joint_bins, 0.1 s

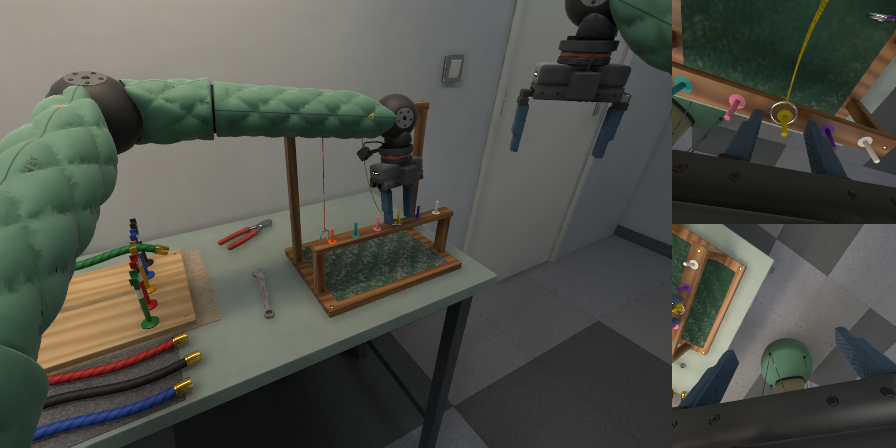R joints 97 36 -67 95 98 -116 63, 776 -148 326, 0 0 -100, 0 -100 0, 110. L joints 108 34 -106 91 -67 81 106, 829 98 136, -10 -14 -99, 79 -61 1, 48. Torso joints 523. Camera 151 27 490, 83 26 -49, 30 -95 0

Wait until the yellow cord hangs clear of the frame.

128 128 128 128 128 128 128 255 131 127 129 128 128 131 129 111 128
